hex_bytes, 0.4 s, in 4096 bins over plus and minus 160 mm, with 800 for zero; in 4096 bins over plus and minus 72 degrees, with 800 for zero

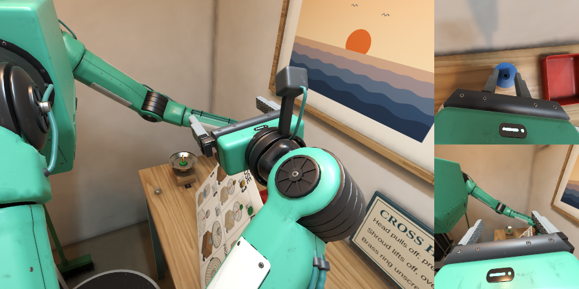R 28 177 361, -35 7 93, 92 -17 35, 110. L 232 660 831, 44 89 8, 18 0 -98, 37. Base. Camera 1571, 3 55 83, 100 -5 0

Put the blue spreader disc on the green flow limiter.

7FE8027FB80080080000076380B9267F38017FBB81800800800
